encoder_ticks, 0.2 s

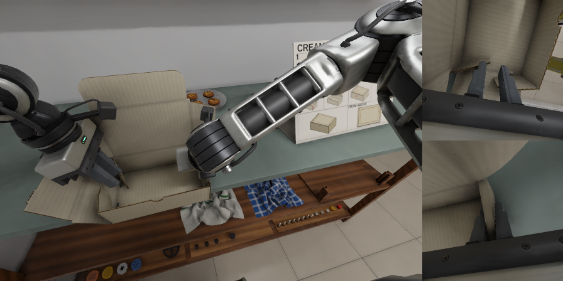R joints 107 23 -114 129 -124 77 -67, 407 -56 32, 59 2 -81, 2 -100 -1, 10. L joints 98 54 -92 121 -79 77 -23, 374 139 72, 2 -26 -96, -100 -1 -2, 21. Torso joints 344. Base. Camera 120 -20 364, 73 -17 -67, -23 -97 0
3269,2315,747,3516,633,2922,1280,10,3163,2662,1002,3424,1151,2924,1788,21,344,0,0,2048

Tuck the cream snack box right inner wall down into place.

3268,2311,744,3509,638,2925,1278,7,3153,2661,994,3422,1147,2920,1791,10,343,0,0,2048
